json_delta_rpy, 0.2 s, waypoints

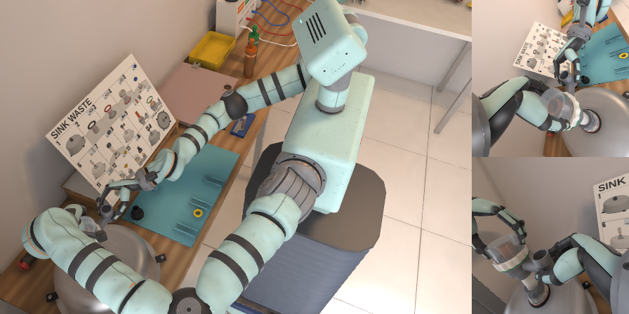R 466 343 1007, 0 91 -42, 100 0 0, 24, tips 14 16 104, 18 51 105, 4 54 105. L 465 422 1054, 0 0 -100, -62 79 0, 54, tips 16 -5 105, 19 -72 105, 5 -71 105. Base. Camera 30 681 1839, 19 -61 -77, -93 -37 6

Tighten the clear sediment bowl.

{"right": {"position": {"x": 1.1, "y": -1.1, "z": -0.1}, "grip": 0.11, "thumb": {"thumb_x": 1.1, "thumb_y": 18.1, "thumb_z": -4.0}, "index": {"index_x": -0.8, "index_y": -10.6, "index_z": -4.1}, "middle": {"middle_x": 0.0, "middle_y": -2.1, "middle_z": -0.5}}, "left": {"position": {"x": 0.1, "y": -0.5, "z": 0.1}, "rotation": {"roll": 0.0, "pitch": 0.0, "yaw": -12.7}, "grip": 0.47, "thumb": {"thumb_x": -3.9, "thumb_y": -20.4, "thumb_z": -2.0}, "index": {"index_x": -0.2, "index_y": 11.4, "index_z": -0.7}, "middle": {"middle_x": 0.7, "middle_y": 10.2, "middle_z": -1.8}}, "base": {"forward": 0.0, "left": 0.1, "turn_left": 0.0}}
